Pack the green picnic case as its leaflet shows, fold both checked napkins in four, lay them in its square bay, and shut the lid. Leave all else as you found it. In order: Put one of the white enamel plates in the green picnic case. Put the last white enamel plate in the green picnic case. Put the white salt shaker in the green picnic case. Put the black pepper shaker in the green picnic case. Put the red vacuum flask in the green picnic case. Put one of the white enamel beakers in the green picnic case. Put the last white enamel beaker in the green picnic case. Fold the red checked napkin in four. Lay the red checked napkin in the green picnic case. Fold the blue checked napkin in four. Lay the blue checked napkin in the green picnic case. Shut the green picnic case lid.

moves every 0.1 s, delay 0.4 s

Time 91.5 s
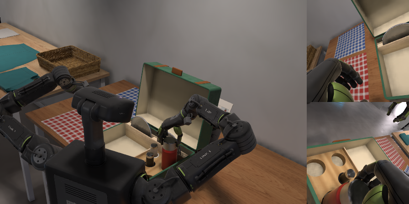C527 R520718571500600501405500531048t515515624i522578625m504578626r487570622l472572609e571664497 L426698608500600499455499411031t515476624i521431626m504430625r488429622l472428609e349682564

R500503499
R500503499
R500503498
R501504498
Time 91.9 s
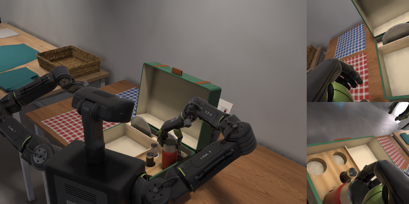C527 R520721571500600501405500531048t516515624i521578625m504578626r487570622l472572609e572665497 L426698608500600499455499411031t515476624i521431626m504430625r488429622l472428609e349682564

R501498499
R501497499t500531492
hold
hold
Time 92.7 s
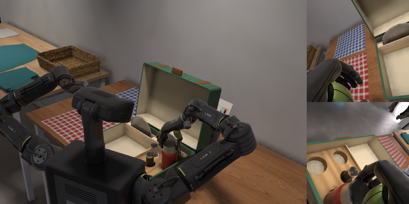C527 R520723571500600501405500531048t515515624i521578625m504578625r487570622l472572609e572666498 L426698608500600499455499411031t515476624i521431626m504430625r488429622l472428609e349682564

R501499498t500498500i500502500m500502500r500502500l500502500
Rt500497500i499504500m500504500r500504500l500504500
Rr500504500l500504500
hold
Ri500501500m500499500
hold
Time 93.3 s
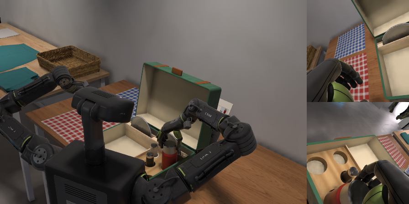C527 R520722571500600501405500531052t515512624i521580625m504580626r487571622l472573609e572666498 L426698608500600499455499411031t515476624i521431626m504430625r488429622l472428609e349682564

Rt500499500r500501500l500502500
Ri500498500r500506500l500506500
hold
R500496499t500498500i501500500m500501500r500505500l500505500 L503499497t500509500i500491500m500491500r500491500l500491500
R500489499 L511499494500502500500t500521500i500479500m500479500r500482500l500482500
R503480497501502500500 L523498489500504500500t500524500i500476500m500480501r500482501l500480497
R508471494501506500500t500501500r500502500 L537498483500507500500m500484499r500484499l501488497
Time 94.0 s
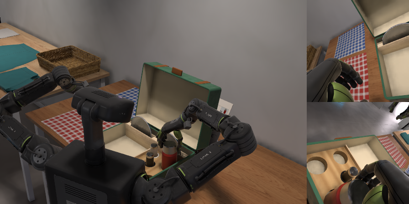C527 R520723571500600501405500531056t515510624i520582625m504581626r487576622l472579609e572666498 L426698608500600499455499411031t515476624i521431626m504430625r488429622l472428609e349682564

R517466488500512500500t500502500 L547498478501509500500l500493497
R530468480499520500500t500503500 L553499476501510500500r500495499e529474517
R541474473500525500500 L555499475500510500500m500499500e533471516
R549480469500525500500 L556498474500510499500
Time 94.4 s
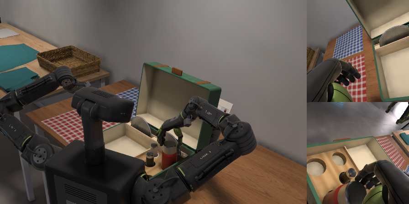C527 R520718571500600501405499532058t515508624i521582625m504582626r487581622l472584609e572664496 L430698606500600499453499412068t515495625i521411626m504412626r487413622l472410609e351680566

R552485469500520500500 L555499475500510499500
R554490471499514499500 L554500476500510499500
R555494473499508499500 L554501476500511499500e546480511
R557495474500505499500 L554503475500512499500e547482509
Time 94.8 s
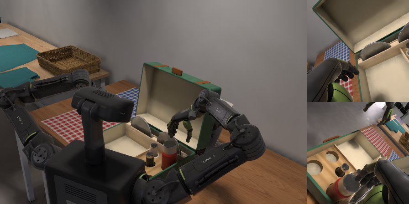C527 R529707565500600501414500552056t515511624i521582625m504582626r487582622l472584609e575660480 L449699597499600499442499418083t515502625i521405626m504404625r487404621l473406607e363669573

R557495473500506500500e507522478 L553506475501513499500e548487508
R557495473499508500500 L551509475501514499500e548493507
R556496475499512499500 L551512474500514499500e549498506
R553495477499516499500e502516486 L550513475500514499500e549501504
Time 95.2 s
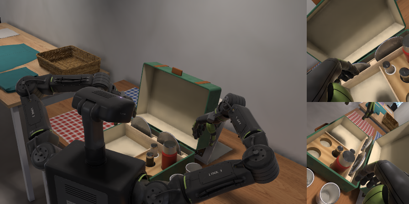C527 R555701551500600501432499573056t515511624i521582625m504582626r487583622l472584609e579666461 L476699585499600499429499430083t515502625i521405626m504404625r487404621l473406607e382660579

R547495480499518499500 L549515475500513499500e551503502
R535496486499515499500 L549517476500510499500e552505499
R520496492500510499500 L549519477500508499500e552506495
R508498496 L548521477500506499500
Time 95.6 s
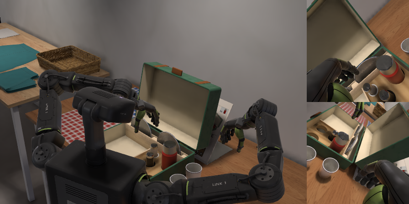C527 R580700539500600501442499582056t515511624i521582625m504582626r487583622l472584609e581674452 L499703574499600500416499445083t515502625i521405626m504404625r487404621l473406607e403656582

R501498499 L548521477501506499500
L547522478501506499500
L542523481500505499500
L532524486500503499500e535528494
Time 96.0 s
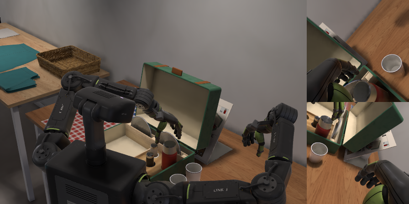C527 R596698533500600501461499592056t515511624i521582625m504582626r487583622l472584609e581678448 L521711563499600500409499459083t515502625i521405626m504404625r487404621l473406607e426658582

L519524492e524531500
L508519497500501499500e512525503
L501512499e505516503
L499505500
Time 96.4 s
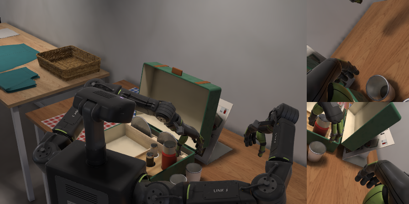C527 R597698533500600501462499593056t515511624i521582625m504582626r487583622l472584609e581678448 L541721553499600500405499468083t515502625i521405626m504404625r487404621l473406607e447664577

hold
hold
hold
hold
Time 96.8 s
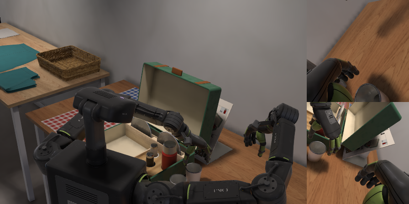C527 R596698533500600501462499592056t515511624i521582625m504582626r487583622l472584609e581678448 L547729551500600500405500470083t515502625i521405626m504404625r487404621l473406607e453675577

R498499500 L498499501
R497499501 L497498501
hold
hold
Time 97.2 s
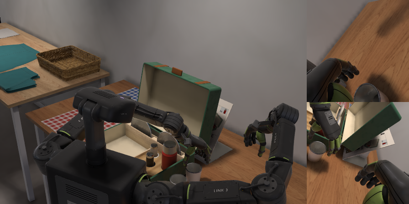C527 R596698533500600501462499592056t515511624i521582625m504582626r487583622l472584609e581678448 L547730551500600500405500470083t515502625i521405626m504404625r487404621l473406607e453675577

hold
L496504498
L494510497e500511504
L494514498e501520506
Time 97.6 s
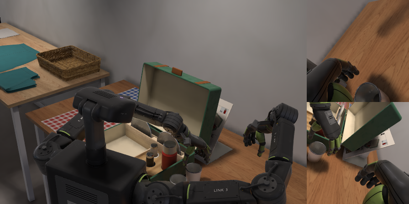C527 R596698533500600501462499592056t515511624i521582625m504582626r487583622l472584609e581678448 L546730551500600500405500469083t515502625i521405626m504404625r487404621l473406607e453675578

L496515499e503524505
L498514500501499500500e503521503
L499511500e504517501
R498498499 L499506499e503510500
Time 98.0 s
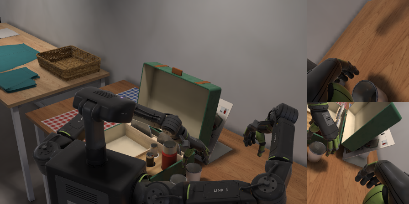C527 R596698533500600501462499592056t515511624i521582625m504582626r487583622l472584609e581678448 L545732551500600500405500469083t515502625i521405626m504404625r487404621l473406607e452677579

Le501504500
hold
hold
Lt500495500i500504500m500506500r500507500l500506502
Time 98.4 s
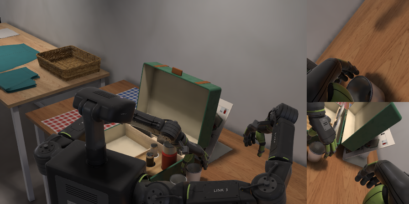C527 R596698533500600501462499592056t515511624i521582625m504582626r487583622l472584609e581678448 L545738551500600500405500469083t515502625i521405626m504404625r487404621l473406607e453686580

Lt500489500i500510500m500512500r500513500l500513502
Lt500489500i500510500m500512500r500512500l500513501
Lt500489500i500510500m500512500r500512500
Lt500495500i500505500m500501500r500503500l500499499
Lt500493500i499500500m500501500l500496500
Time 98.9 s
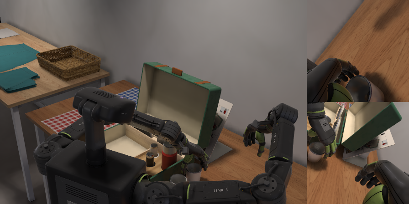C527 R596698533500600501462499592056t515511624i521582625m504582626r487583622l472584609e581678448 L545739551500600501405500469080t515501625i521406626m504405625r487406621l473408608e453687581

Lt500485499i499504500m500503499
Lt501479498i500508499m500506499
Lt501481498i500509499
Lt501479497i500513499m501511499r500503500l500503500
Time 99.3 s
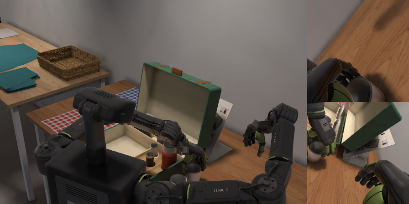C527 R596698533500600501462499592056t515511624i521582625m504582626r487583622l472584609e581678448 L545739551500600501405500469061t515492625i521416626m504416626r487420621l473421609e453687581

hold
Lr500503500
Lt500479497m500511498
L499498499
L499492499
L498484500
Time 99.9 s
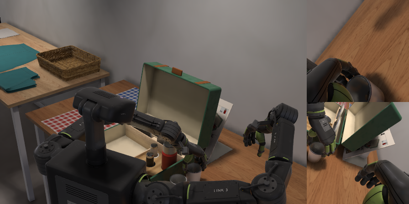C527 R596698533500600501462499592056t515511624i521582625m504582626r487583622l472584609e581678448 L545739551500600501405500469058t516489625i522416626m504415626r487421621l473419609e453687581

L496471500500497500500
L493460499500493500500e498475495
L488449497500487499500e498465491
L483443496500481500500t500478497r500502500e495454486
L480440495500477500500e493447479
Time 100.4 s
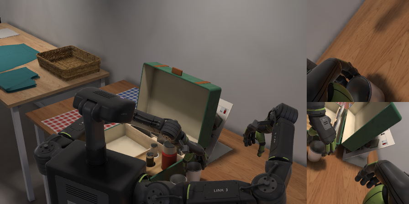C527 R596698533500600501462499592056t515511624i521582625m504582626r487583622l472584609e581678448 L545736551500600501405500469058t515490624i522416626m503415625r487421621l473420609e453685580

L477440496500476500500e489442473
L472448500500478500500e484453478
L465459506500481500500e478468489
L455477513500487500500e468483504
